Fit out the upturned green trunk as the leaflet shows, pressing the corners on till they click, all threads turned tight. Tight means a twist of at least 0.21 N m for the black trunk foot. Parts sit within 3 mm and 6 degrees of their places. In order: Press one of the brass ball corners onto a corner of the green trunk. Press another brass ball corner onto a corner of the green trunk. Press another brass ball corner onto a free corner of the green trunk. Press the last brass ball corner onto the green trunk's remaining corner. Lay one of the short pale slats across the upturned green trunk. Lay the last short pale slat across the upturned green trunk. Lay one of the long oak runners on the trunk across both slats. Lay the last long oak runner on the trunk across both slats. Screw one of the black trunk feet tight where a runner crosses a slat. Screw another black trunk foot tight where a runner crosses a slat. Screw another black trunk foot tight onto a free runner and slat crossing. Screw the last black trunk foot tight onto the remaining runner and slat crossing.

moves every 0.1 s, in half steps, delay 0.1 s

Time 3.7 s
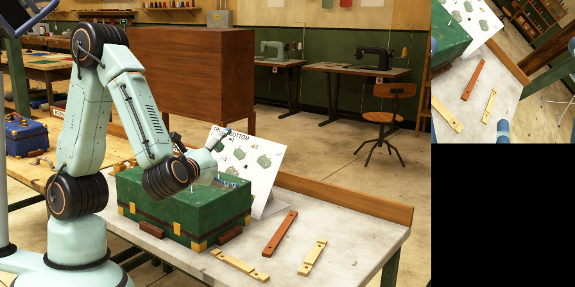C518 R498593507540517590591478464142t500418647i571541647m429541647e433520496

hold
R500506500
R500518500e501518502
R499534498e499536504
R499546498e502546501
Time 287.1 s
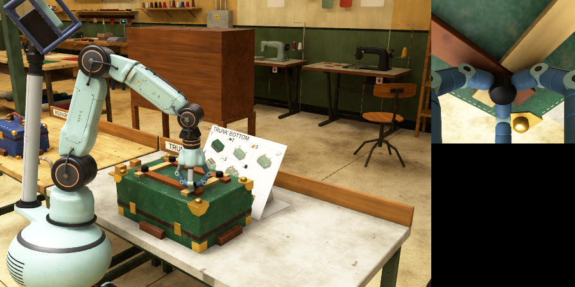C518 R477646583500600500578500437021t500481631i516509631m484509632e403541598

R500500500498610501500
R500500500498610501500
R500500500498610501500
R500500500498612501500
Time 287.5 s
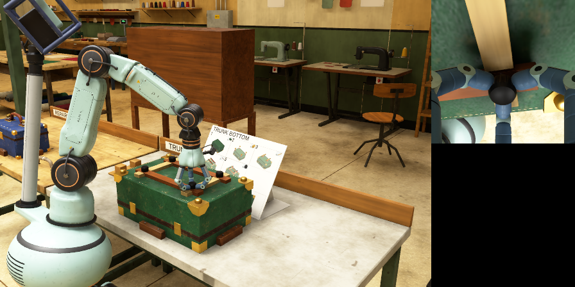C518 R477646583501600500505500400021t500481631i516509631m484509632e403541598

R500500500500610500500
R500500500500608500500
R501500502501610502500
R501500502499608502500
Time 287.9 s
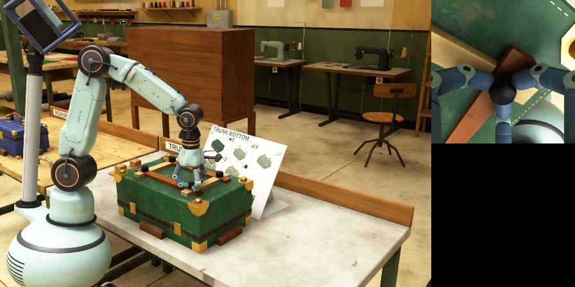C518 R477646583500600500423500437021t500481631i516509631m484509632e403541598

R500500500498610501500
R500500500500604500500
R500500500500564500500m521489482
hold
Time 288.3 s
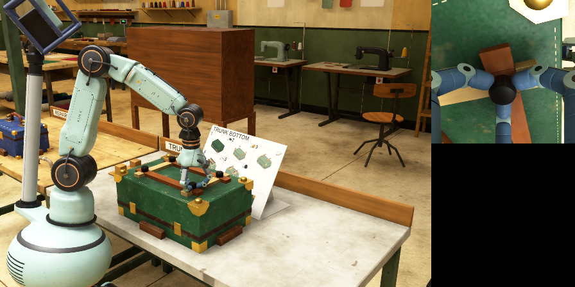C518 R477646583500600500400500498021t500481631i516509631m484509632e403541598

Rt500512492i481489485m519490484
Rt500508495i486492490m515492489
Rt500506496i489493493m512494492
R502498499t500502499i496498498m504498498
Rt500499500i500501500m499500500
R502498499502496499500t500497500i502502500m498501500
R502498499500484500500t500495500i504502500m497502500
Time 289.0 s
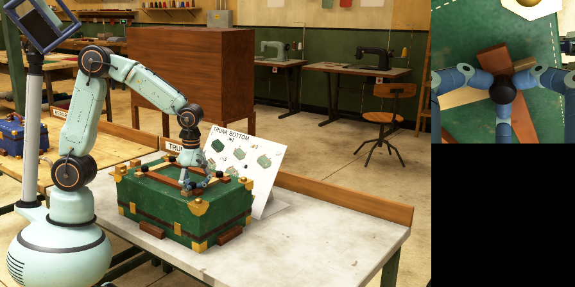C518 R477646583500600499400500501023t500480631i517509632m483510632e403541598

R502498499500448500500t500493501i506503500m494504500
R500500500501410502500t500496501m493504500
R500500500501394502500t500498501i503502501m496502500
R500500500502392499500
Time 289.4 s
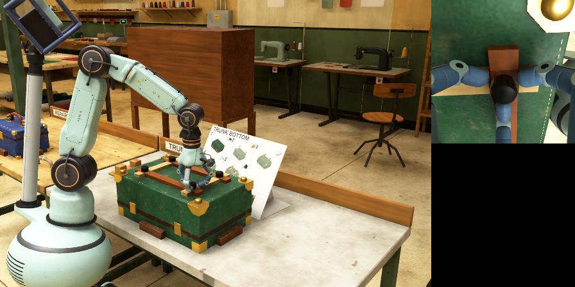C518 R477645583500600500407500463036t500473632i522512632m478513632e403541598

R500500500502390499500
R498500501500392500500
R500500500500392500500
R500500500502390499500
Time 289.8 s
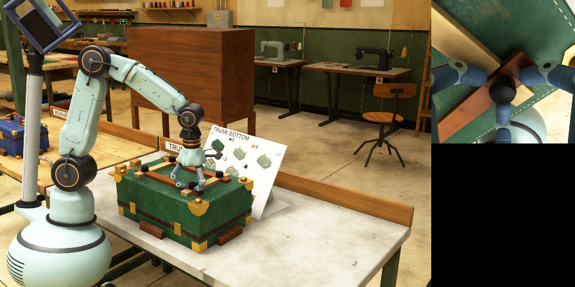C518 R477645583500600500464500407038t500473632i523513633m476514632e403541598

R500500500502390499500
R500500500500392500500
R500500500500392500500
R500500500500392500500
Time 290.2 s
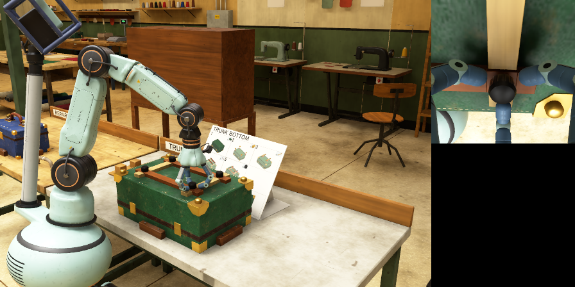C518 R477645583500600500546500411038t500473632i523513633m476514632e403541598

R500500500500390500500
R500500500500390500500
R500500500500392500500
R500500500501390502500
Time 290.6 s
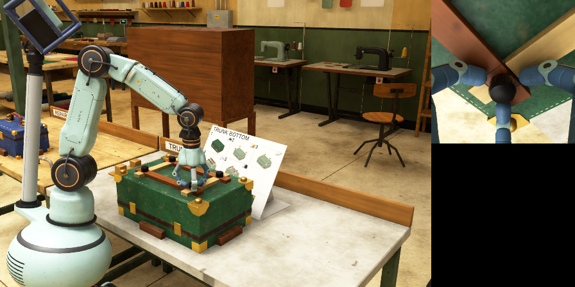C518 R477645583500600500599499484038t500473632i523513633m476514632e403541598

R500500500501388502500
R500500500502392499500
R500500500502392499500
R500500500500392500500
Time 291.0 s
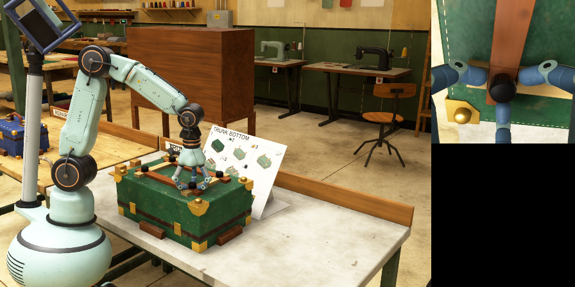C518 R477645583500600500578500562038t500473632i523513633m476514632e403541598

R500500500500390500500
R500500500500390500500
R500500500500390500500
R500500500500390500500
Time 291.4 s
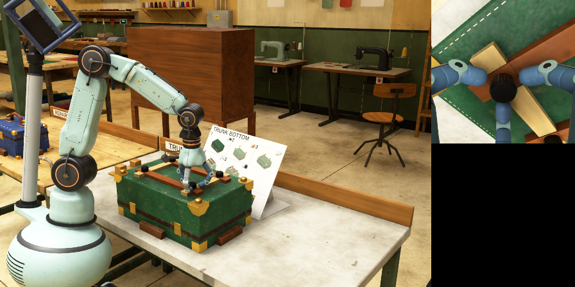C518 R477645583500600500505500600038t500473632i523513633m476514632e403541598

R500500500500390500500
R500500500500390500500
R500500500502392499500
R500500500502398499500
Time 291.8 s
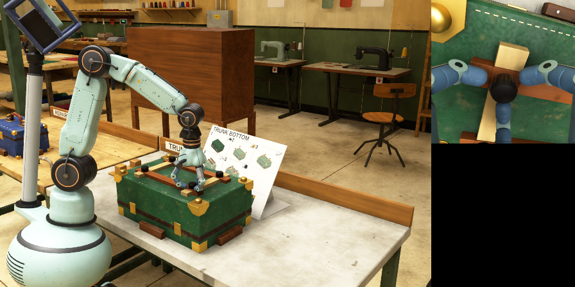C518 R477645583500600500438500578038t500473632i523513633m476514632e403541598

R500500500500438500500
hold
hold
R500500500500500500500
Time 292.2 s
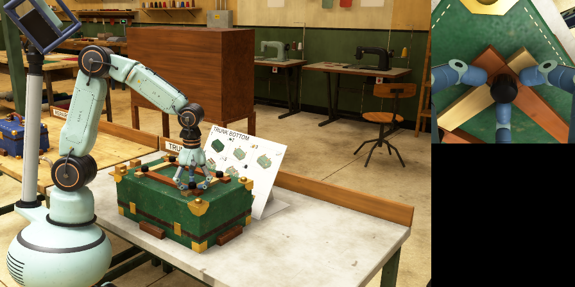C518 R477645583500600500408500539038t500473632i523513633m476514632e403541598

hold
Rt500507500i496498500m505497500
R500500500500502500500m509494500
Ri496497500
R500500500500506500500t500503500i496497500m504497500
R500500500500516500500i496497500m500500499
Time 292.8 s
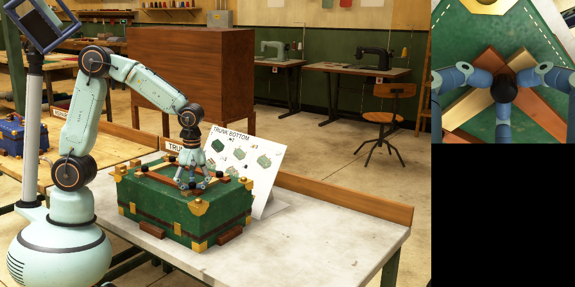C518 R477645583500600500409500540026t500480632i519511633m483510633e403541598

R499500498500552500500t500498500i499500500m501499499
R499502498500588500500t500507495i487494491m514492491
R500502500500606500500t500515489i478489482m524486481
R502500499498608501500t500521484i472485472m529483471
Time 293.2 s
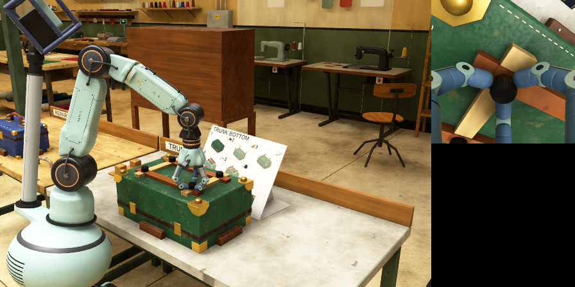C518 R477646583500600500437500578022t500481632i517509632m484510632e403541598

R502500499498610501500t500519486i474486475m527484473
R502498499500610500500t500518487i475486477m527485475
R502498499500610500500t500517488i477486479m526486477
R502498499500610500500t500516488i478487480m525487478
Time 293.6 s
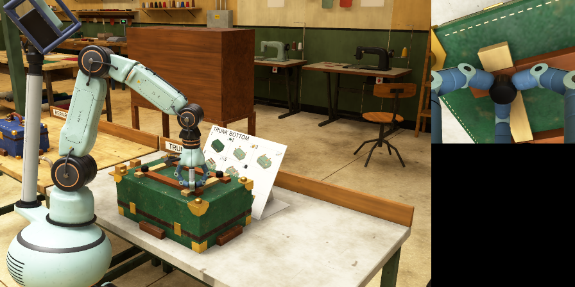C518 R477646583500600500506500600021t500481631i516510632m483509632e403541598

R502500499500608500500t500515489i479487482m524487480
R502500499500610500500t500514490i480488483m523488481
R502498499500610500500i481488484m523488482
R502500499500608500500t500513491
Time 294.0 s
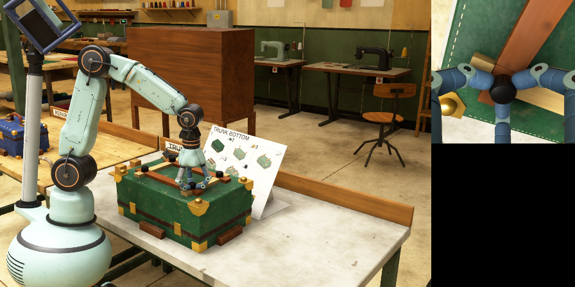C518 R477646583500600500578500562022t500481631i516509632m484509632e403541598

R500500500500610500500i481489485m522489483
R500500500500610500500
R500500500500610500500
R500500500500610500500
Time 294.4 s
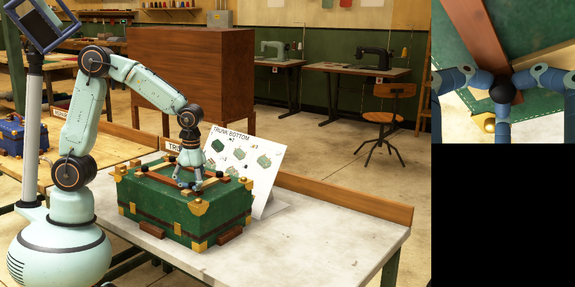C518 R477646583501600500597499474022t500481631i516509632m484509632e403541598

R500500500500610500500
R500500500500610500500
R500500500500610500500
R500500500500610500500
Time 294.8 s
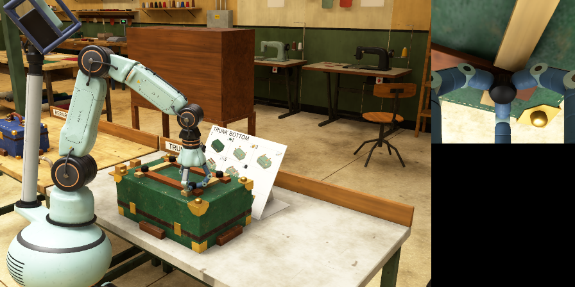C518 R477646583500600500554500416022t500481631i516509632m484509632e403541598

R502500499500610500500
R502500499500608500500
R502500499500608500500i482489485m522490482
R502500499498610501500
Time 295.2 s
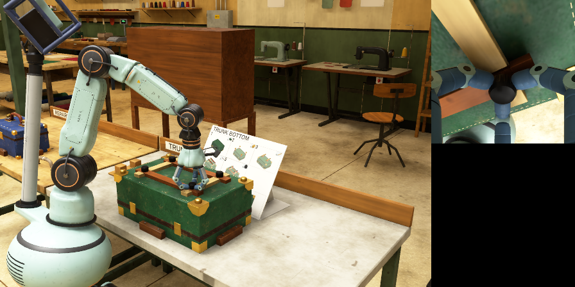C518 R477646583500600500464500407022t500481631i516509632m483509632e403541598

R502500499498610501500
R502500499500610500500
R502500499500610500500
R502500499498602501500
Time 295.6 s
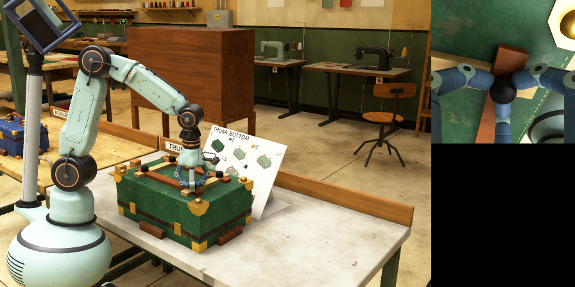C518 R477646583500600500411500455022t500481631i516509632m484509632e403542598

R502500499498564501500
hold
Ri482488485m523490481
hold
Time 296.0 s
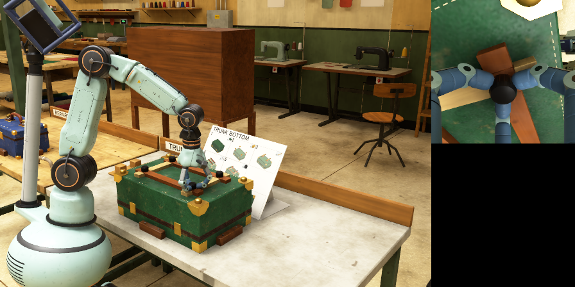C518 R477646583500600500400500502022t500481631i516509632m484509632e404542598

Rt500510494i486490490m518492487
R502498499t500504498i495496497m507497496
R502498499500496500500t500499500i501500500m499500500
R502498499500494500500t500497500i502502500m497501500
R502498499500484500500t500495500i504503500m496502500
R500498500500448500500t500492501i506504500m494504500
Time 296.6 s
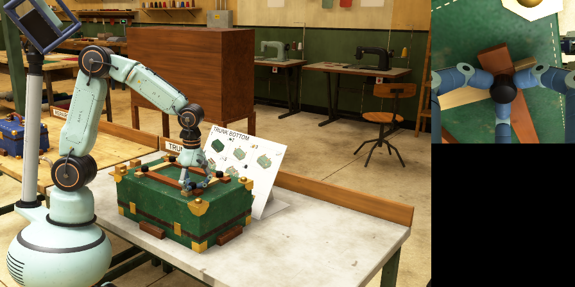C518 R477646583500600500400500501025t500479632i518510632m482510633e403542598

R500500500502410499500t500495501
R500500500502394499500i503502500
R500500500500392500500m499501500
R500500500500390500500
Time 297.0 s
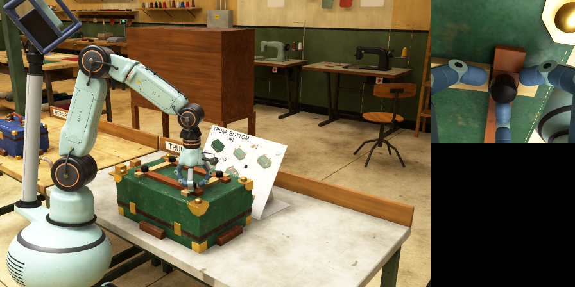C518 R477645583500600500422500437038t500473633i524514632m476514633e403541598

R500500500500388500500
R500500500502390499500
R500500500502392499500
R500500500500390500500
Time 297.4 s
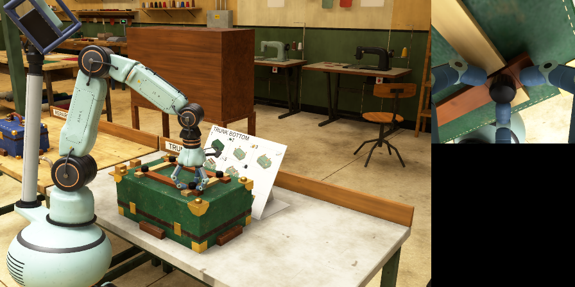C518 R477645583500600500495500400039t500473633i524514632m476514633e403541598

R500500500500390500500
R500500500500390500500
R500500500500392500500
R500500500500390500500
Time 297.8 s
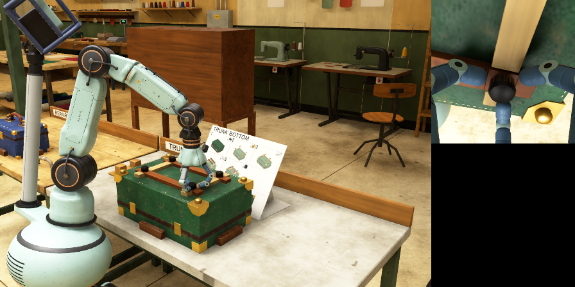C518 R477645583500600500563500422039t500473633i524514632m476514633e403541598

R500500500502390501500
R500500500501392502500
R500500500500392500500
R500500500502392499500
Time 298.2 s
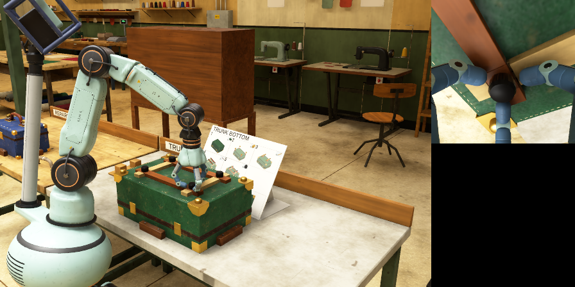C518 R477645583500600500600500495039t500473633i524514632m476514633e403541598

R500500500500390500500
R500500500500392500500
R500500500500390500500
R500500500500390500500
